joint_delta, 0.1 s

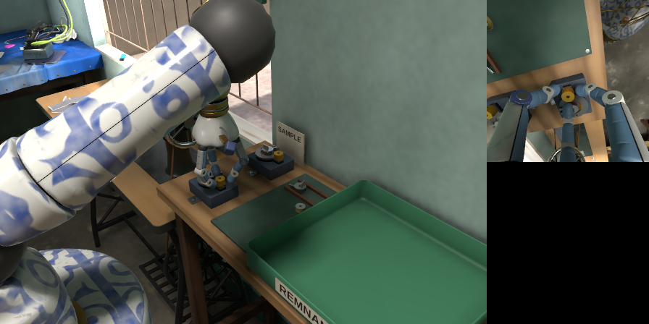R joints 18 63 64 96 -63 64 -64, 517 194 62, 0 0 -100, -63 77 0, 29, tips 0 -23 147, 19 11 146, -20 11 147. Torso joints 518. Base. Camera 47 -451 588, 54 65 -53, 75 -66 -5

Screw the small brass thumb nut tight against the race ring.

R511528533500465528251501t500500500i500500500m500500500 B500500500
